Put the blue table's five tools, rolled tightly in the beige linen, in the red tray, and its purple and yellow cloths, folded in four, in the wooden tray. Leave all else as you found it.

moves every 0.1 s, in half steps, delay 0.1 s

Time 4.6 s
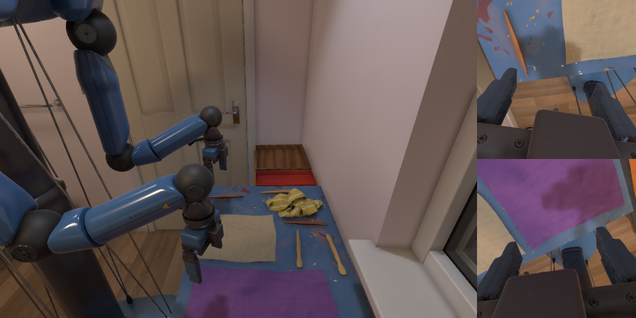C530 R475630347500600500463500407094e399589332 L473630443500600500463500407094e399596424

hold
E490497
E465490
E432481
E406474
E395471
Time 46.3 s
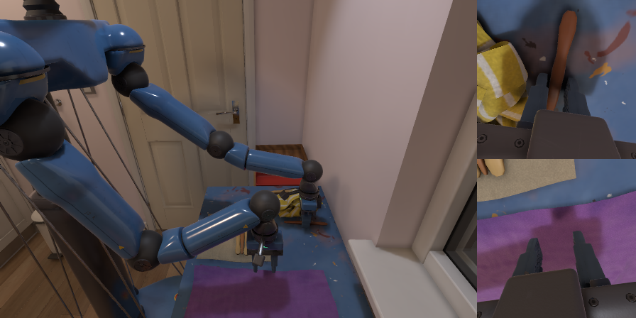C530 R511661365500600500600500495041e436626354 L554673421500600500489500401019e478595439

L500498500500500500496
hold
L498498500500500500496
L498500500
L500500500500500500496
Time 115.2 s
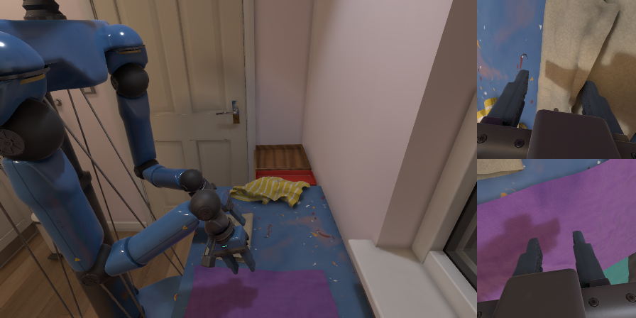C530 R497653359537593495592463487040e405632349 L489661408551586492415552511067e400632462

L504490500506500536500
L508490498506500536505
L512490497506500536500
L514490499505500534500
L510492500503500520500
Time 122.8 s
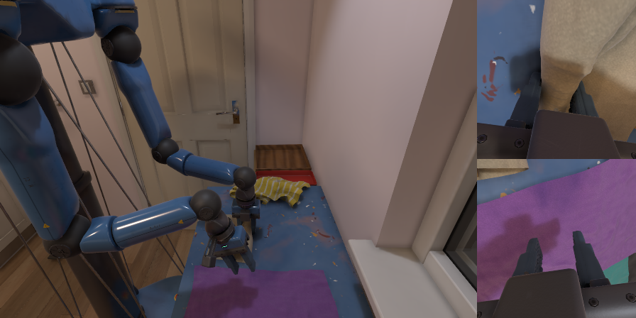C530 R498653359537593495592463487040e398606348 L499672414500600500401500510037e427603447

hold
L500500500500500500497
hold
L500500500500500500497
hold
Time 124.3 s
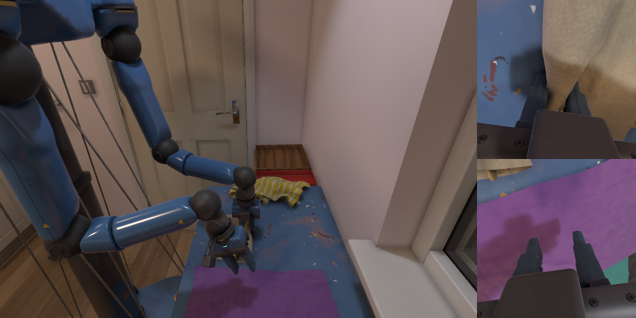C530 R497653360533594495593467487040e400606348 L499672413500600500401500510024e427603447

R494514540503496534500
R492514542505498534518
R492512542503498534500
R492512540503498534507
R492510540505498534500
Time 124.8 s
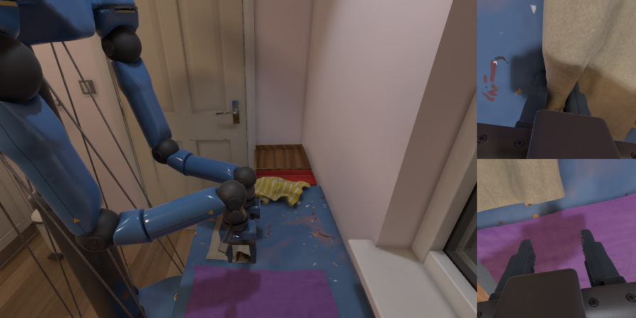C530 R495658373498600500599502489066e417605353 L499672414500600500401500510024e427603447

R492508536505498532500
R495504522503498518500
hold
hold
R498500500500500500500
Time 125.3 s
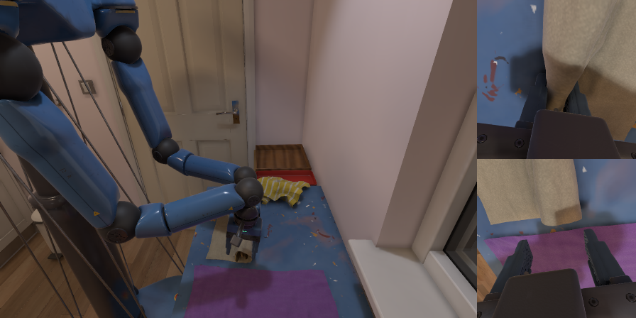C530 R494658377486599501599514490066e425603355 L499672414500600500401500510024e427603447

R500500500
hold
hold
hold
hold
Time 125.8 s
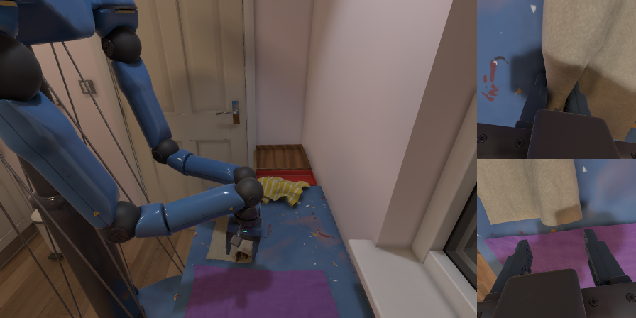C530 R494659377486599501599514490066e425603355 L499672414500600500401500510024e427603447

L498498500500500500515
L496496500500500500529
L494496498
L494498498500500500530
L496500492
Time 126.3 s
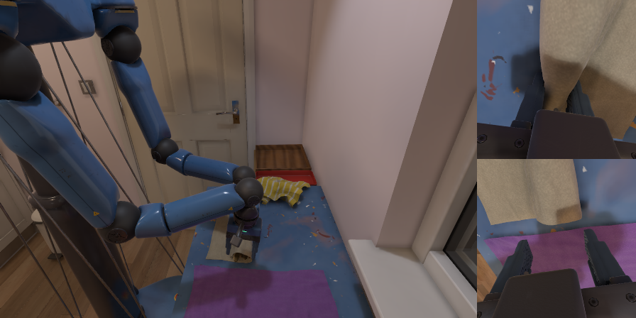C530 R494659377486599501599514490066e425603355 L498672413500600500401500510044e427604447

L495500484500500500511
L495500478
L497500474
L497500476
L497500482
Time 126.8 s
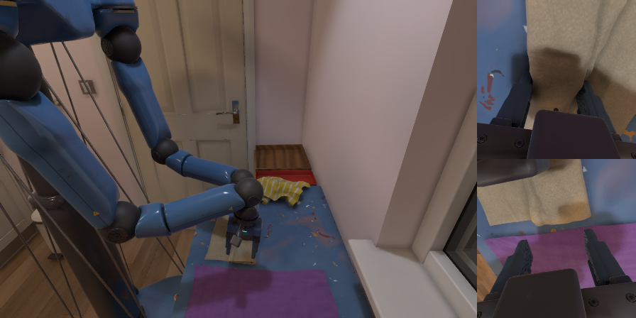C530 R494659377486599501599514490066e425603355 L497672408500600500401500510055e428603445

L498500492
hold
L498500500500500500497
L500500500
hold
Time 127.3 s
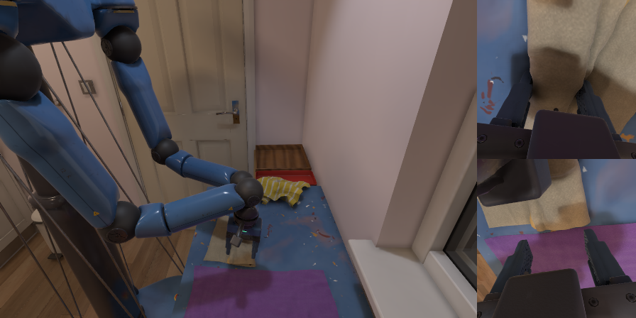C530 R494658377486599501599514490066e425603355 L497672406500600500401500510055e428603445

hold
hold
L500500500500500500497
hold
hold
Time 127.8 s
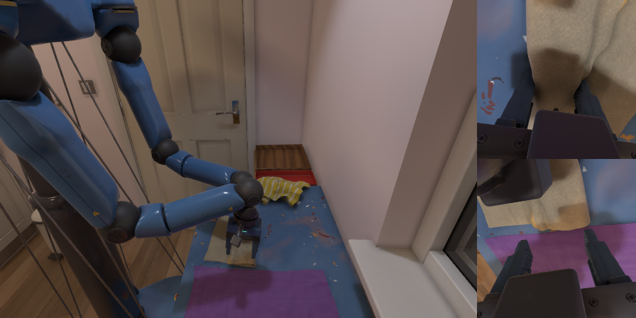C530 R494659377486599501599514490066e425603355 L497672406500600500401500510049e428603445

L500500500500500500497
L502500500
L502500500500500500497
L504500500
L504502500500500500497
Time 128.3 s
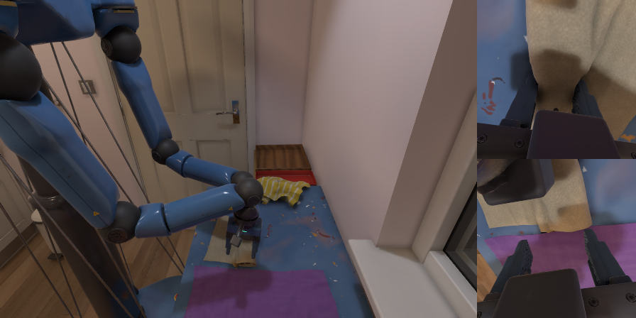C530 R494658377486599501599514490066e425603355 L498672406500600500401500510044e428603445

hold
L502500498500500500497
hold
L500500500500500500497
L500500500
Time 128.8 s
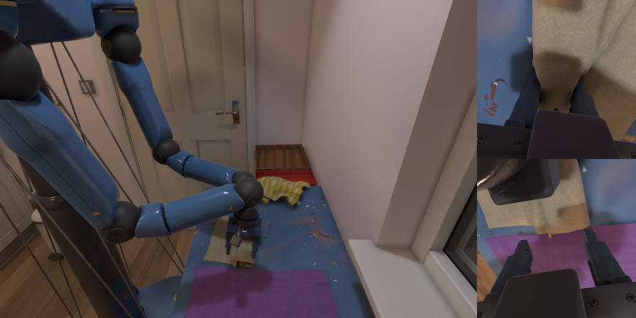C530 R494659377486599501599514490066e425603355 L498672406500600500401500510035e429603444

L502500500500500500497
hold
L500500500500500500497
hold
L498500500500500500497
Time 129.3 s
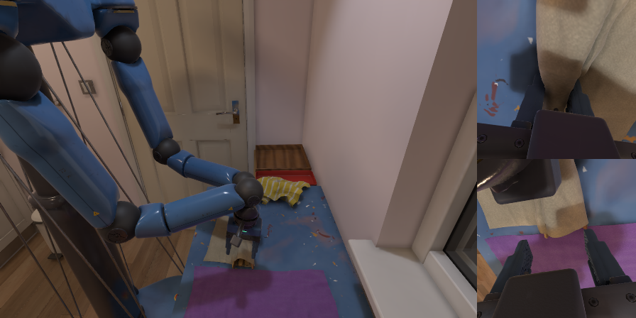C530 R494659377486599501599514490066e425603355 L499673406500600500401500510030e429603444

hold
hold
L500500500500500500497
hold
hold
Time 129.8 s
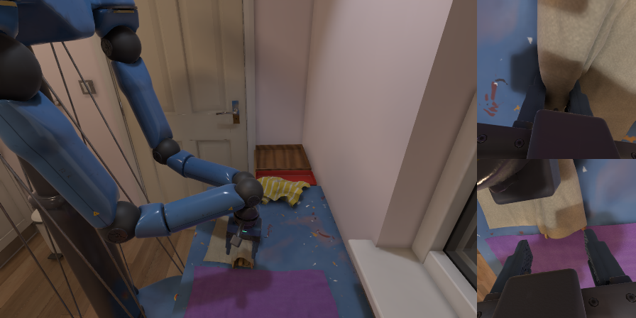C530 R494659377486599501599514490066e425603355 L498672406500600500401500510028e429603444

hold
hold
hold
hold
hold
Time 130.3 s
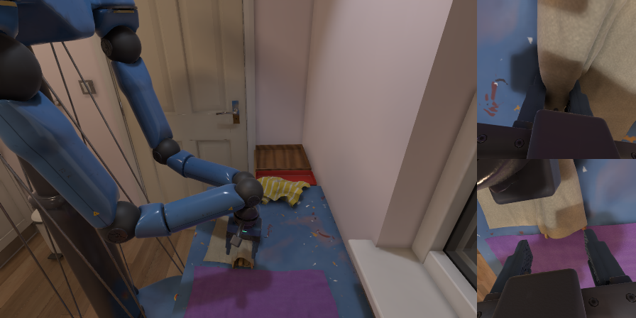C530 R494658377486599501599514490066e425603355 L498672406500600500401500510027e429603444

L500496500499500488500
L500494500497500476497
L500492500497500472500
L500490502497500470500
L500492500497500470500
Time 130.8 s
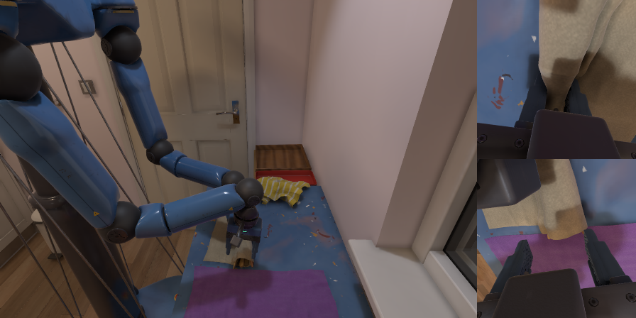C530 R494658377486599501599514490066e425603355 L499671406520598498403520510025e419605449

L502492500497500472500
L504492500497500472500
L502494500497500478500
hold
hold
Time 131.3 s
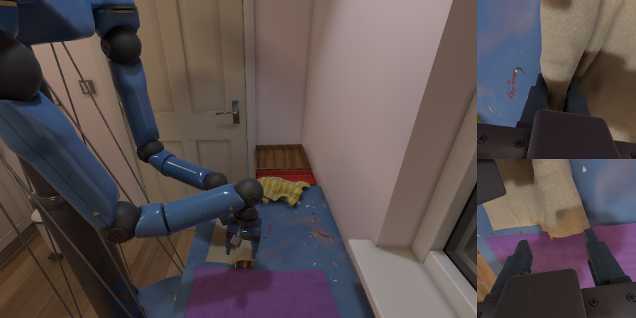C530 R494658377486599501599514490066e425603355 L499669406540592495409540509024e410606454

hold
hold
R502498490508512500497 L500506502503500514500
R501494482514526501496 L502510502503500530500
R501494478516530501500 L502508500504500536500
R503496478516530501497 L500508502504500536503
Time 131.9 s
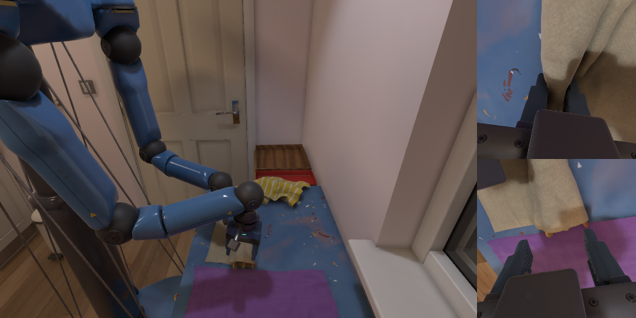C530 R494658375487599510596515478062e424604353 L499671407526597497404526510024e418605450

R505496480516530501500 L498506502504500536500
R505496482516528501497 L492508502505500534516
R503496482516528501500 L494506502503500520500
R503496484516530501497 L496504502500500508513
R503496486516530501500 L498498502
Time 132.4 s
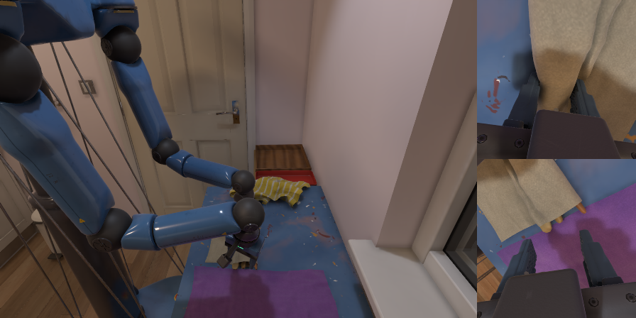C530 R495657369491595529587522455053e420604349 L499672407500600500401500510047e429603445

R501498488516528501497 L498494500500500500514
R502498490516528501500
R504496490516528501497 L498498500500500500513
R506498494516530499500 L498498500
R504500496516530501497
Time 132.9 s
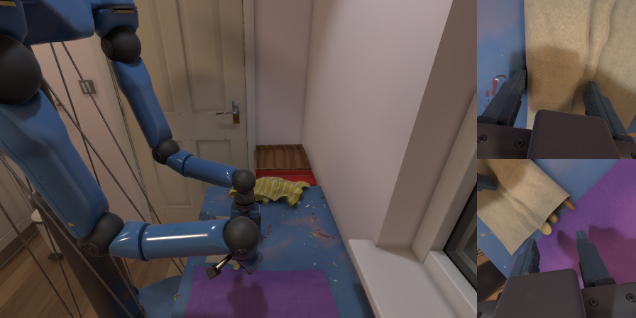C530 R496656366500589545571531437047e416605347 L498671407500600500401500510079e428603445

R500498498518524509500 L498498494
R498500500521522515497 L497498486
R498502500519520517500 L497500474
R500504500519520519497 L497500466
R500508500521520519500 L496500464
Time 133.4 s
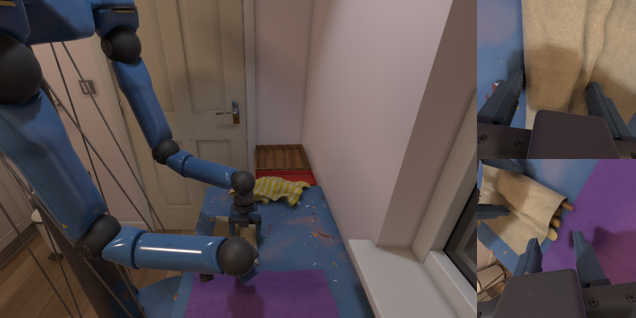C530 R496656366503580560550550430038e417605346 L498671403500600500401500510079e430602443

R498510500521520519497 L497500466
R498512500519520519500 L497500474
R500512502519520517497 L497500482500500500497
R500514502521522517500 L500500492
R500516502521522519497 L500500498
